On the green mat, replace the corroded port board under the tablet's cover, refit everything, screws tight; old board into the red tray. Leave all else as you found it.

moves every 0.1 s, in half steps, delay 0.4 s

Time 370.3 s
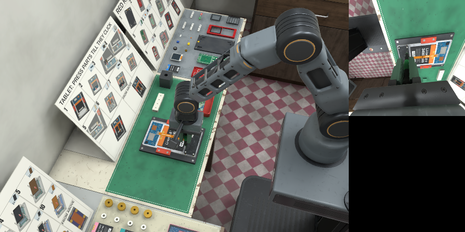C553 R510757421500600500403500522013e571648416

R500508498
R497514497
R498512499
R500508500
R500508500
R500508500500506500500
R498506500500542500500
R498504500500574500500
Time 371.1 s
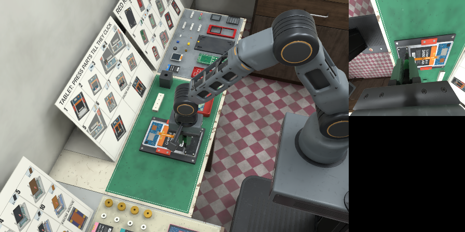C553 R510759421500600500403500522013e569649416

R500504500500560500500
R500504500
hold
hold
R500504500500550500500
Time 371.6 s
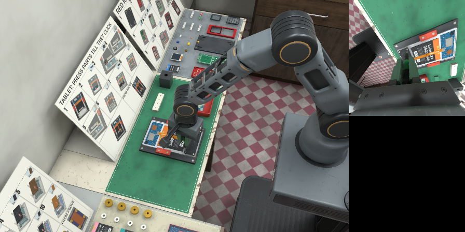C553 R509760421500600500417500555013e569649416

R500504500500598500500
R500504500500618500500
R500504502498620500500
R500504502498622500500
R500504502498622499500
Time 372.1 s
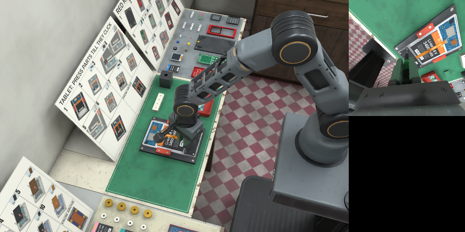C553 R509760421500600500442500581013e569649416

R500504500500622498500
R502504500500622500500
R502504500500622500500
R502504500498616500500
R502504500498588500500
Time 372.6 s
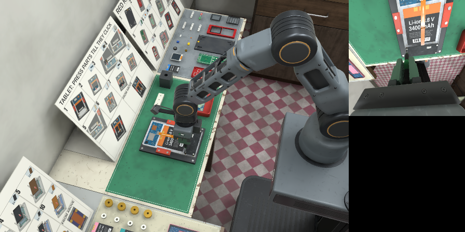C553 R509760421500600500546500589013e568649416

R502504500498558500500
R500504500498544500500
R500504498498542500500
R500504498500542500500
R500504498500546500500
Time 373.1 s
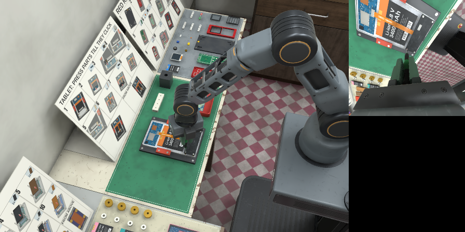C553 R510760421500600500597500523013e569649416

R502504500498572500500
R502504500498602500500
R501504498498618500500
R501504498500620500500
R501504498500622500500
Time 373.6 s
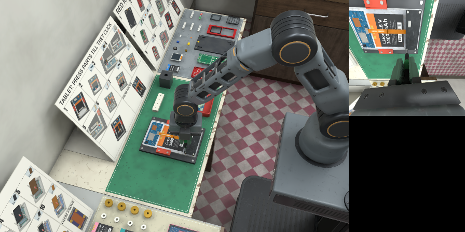C553 R510760421500600500597500476013e569649416

R500504498498614500500
R500498498498572500500
R500492498500520500500
R500490498500458500500
R500494500498410500500
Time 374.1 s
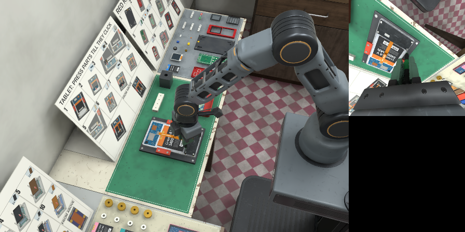C553 R510760421500600500526500404013e569649416

R499500502498386500500
R499500502500382500500
R499500502500382500500
R500500500500382500500
R500502500500382500500
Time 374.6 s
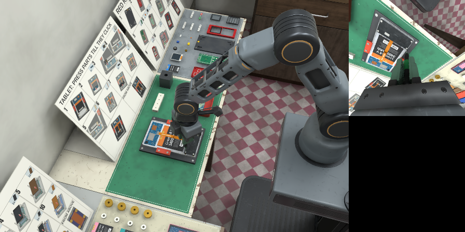C553 R510759421500600499565499424013e569649416

R498500500500382500500
R498500500500382500500
R498500500500382500500
R500500498500382500500
R500500498500380500500
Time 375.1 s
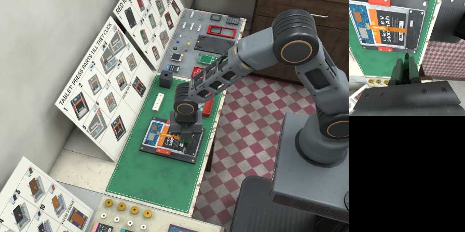C553 R510759421500600500598500521013e569649416

R500500498500380500500
R500500498500382500500
R500500498500382500500
R500502500500380500500
R502502500500382500500
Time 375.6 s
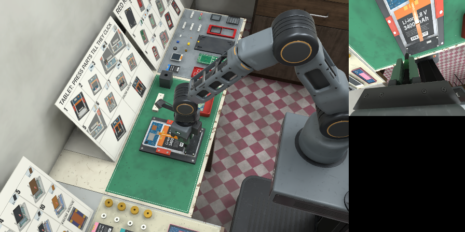C553 R509759421500600500527500596013e569649416

R502500500500382500500
R501500498500382500500
R500500500500382500500
R500500500500380500500
R502500500500388500500
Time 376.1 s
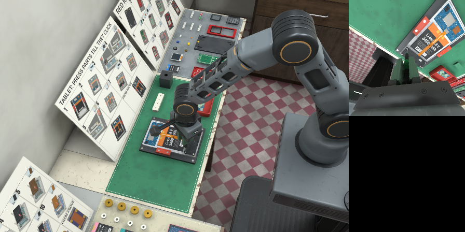C553 R509759421500600500427500569013e569649416

R502500500500430500500
R500500500500474500500
hold
hold
R500504500
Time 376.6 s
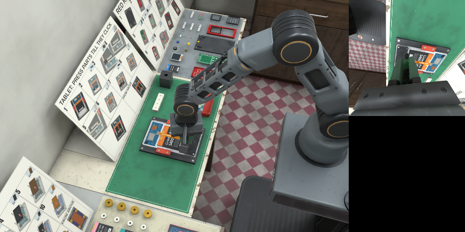C553 R510759420500600500402500481013e569649416

R500510500500508500500
R500508500500548500500
R498504500500592500500
R498504500500614500500
R498504500500618500500
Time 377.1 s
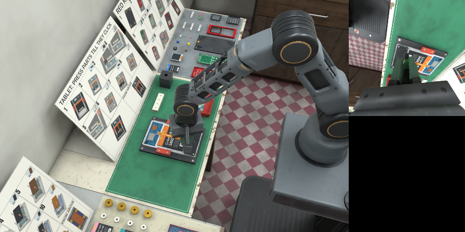C553 R510760421500600500402500481013e569649416

R498504500500620500500
R498504500500622500500
R498504500500620500500
R500504502500620500500
R500504502499620502500
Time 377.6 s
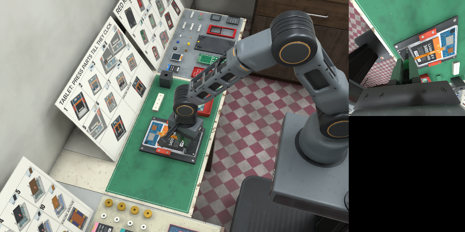C553 R509760421500600500428500569013e568649416

R500504502499620502500
R500504502500620500500
R500504500500620500500
R500504502500620500500
R502504501498620500500
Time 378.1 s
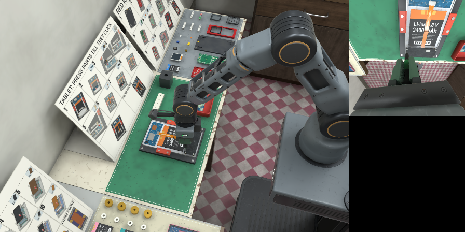C553 R509760421500600500528500596013e568649416

R502504500498620500500
R502504500500620500500
R502504500500622500500
R502504500500622500500
R502504500500620500500
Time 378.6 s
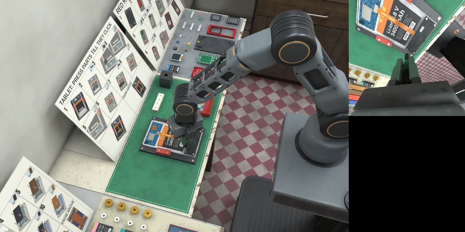C553 R510760422500600499598500520013e568649416

R501504498500620500500
R501504498500620500500
R501504498500612500500
R500498498500572500500
R500492500500520500500
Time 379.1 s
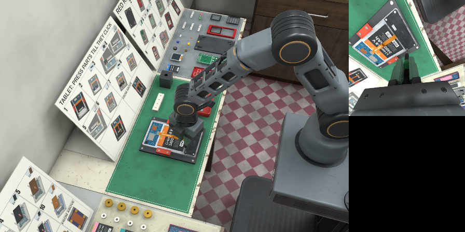C553 R510760421500600500563499422013e569649416

R500490500500458500500
R500494502498410500500
R499500502498386500500
R499500502500382500500
R498500500500382500500
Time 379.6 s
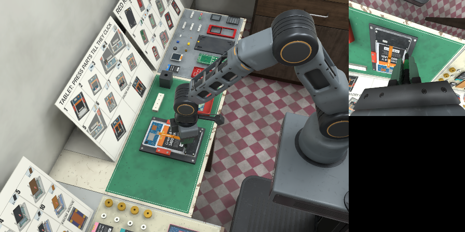C553 R510759421500600500528500404013e569649416

R498500500500382500500
R498502500500380500500
R498500500500380500500
R498500499500382500500
R498500499500382500500
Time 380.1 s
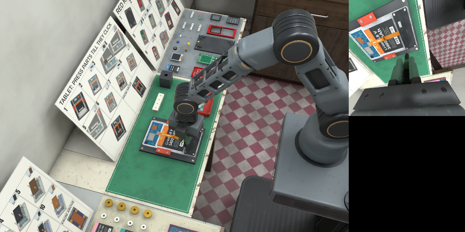C553 R510759421500600500597500478013e569649416

R500500498500380500500
R500500500500380500500
R500500498500382500500
R500502498500382500500
R500502498500382500500
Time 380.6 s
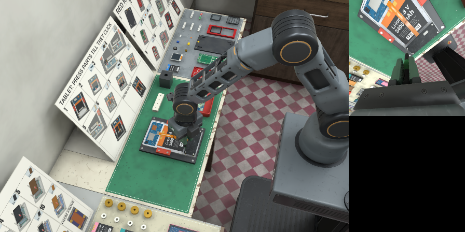C553 R509759421500600500565500576013e569649416

R501500498500382498500
R501500498500382500500
R502500500500386500500
R502500500500414500500
R500500500500444500500
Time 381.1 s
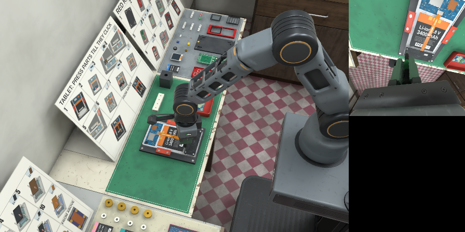C553 R509759421500600500463500593013e569649416

R500500500500458500500
R500500500500460500500
R500500500500460500500
R500500500500456500500
R502500500500430500500
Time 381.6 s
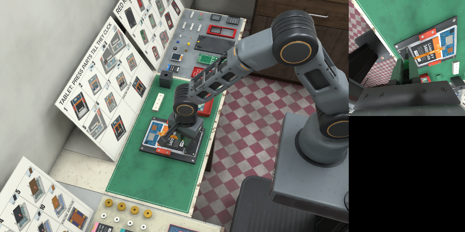C553 R509759420500600500411500546013e569649416

R502500500500408500500
R502500500500432500500
hold
R500500500500496500500
hold
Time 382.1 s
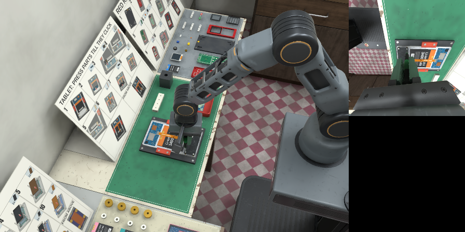C553 R510759420500600500400500491013e569649416

hold
R500504500
R498508500500508500500
R498508500500548500500
R498504500500590500500
R498504500500614502500
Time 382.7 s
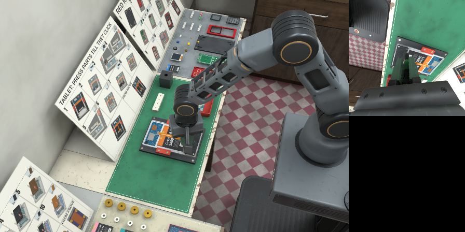C553 R510760420500600500402500479013e569649416

R498504500500620500500
R498504500500620500500
R499504502500620500500
R499504502500620502500
R499504502500620502500
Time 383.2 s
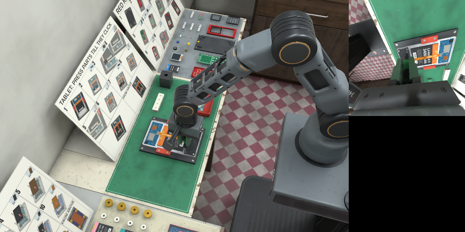C553 R509760421500600500415500552013e568649416

R499504502500620500500
R500504502500620500500
R500504502500620502500
R500504502500620502500
R500504502499620502500
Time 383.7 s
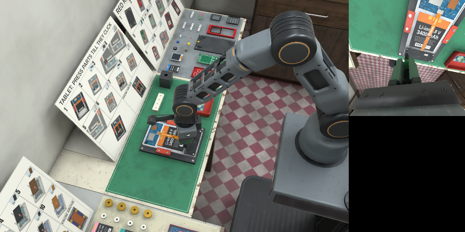C553 R509760421501600500506500600013e568650416

R500504502498620500500
R502504500500620500500
R502504500500620500500
R502504500500620502500
R502504500500616502500
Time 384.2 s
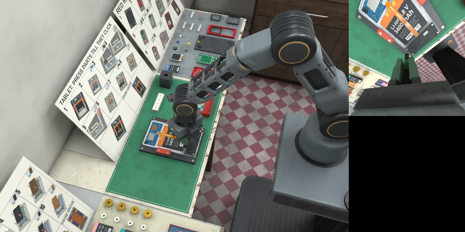C553 R509760422500600499591500541013e568650416

R500504500500588500500
R500504500500558500500
R500504500498544500500
R500504498500542502500
R500504498500540500500
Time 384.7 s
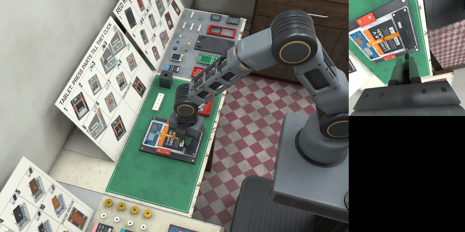C553 R510760421500600500584500446013e568649416

R500504498500546500500
R500504500498572500500
R500504498499594502500
R500498498500568502500
R500492498500520500500
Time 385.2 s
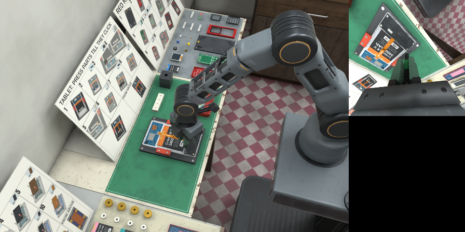C553 R510760421501600500557500418013e568649416

R498490500500458500500
R499494502500410500500
R499498502500386500500
R500500502498382500500
R500500502498382500500
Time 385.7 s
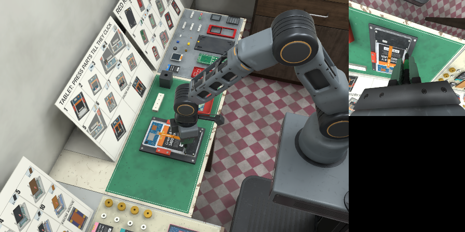C553 R510759421500600500528500404013e569649416

R498502500500382500500
R496502501500382500500
R498500500500386500500
R500500500500412500500
R500500500500442500500
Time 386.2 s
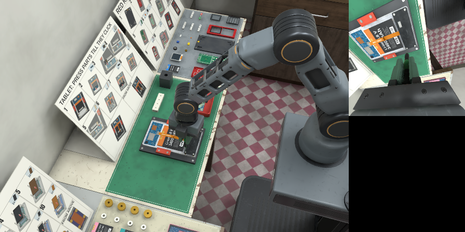C553 R510759421500600499598500478013e569649416

R500500500500458500500
R500500500500462500500
R500500498500462500500
R498500499500456500500
R498500500500428500500
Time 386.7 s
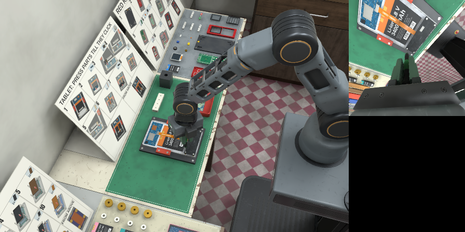C553 R509759421500600499588500548013e569649416

R500500500500400500500
R500500498500386500500
R500500498500382500500
R500500498500380500500
R501500498500382500500
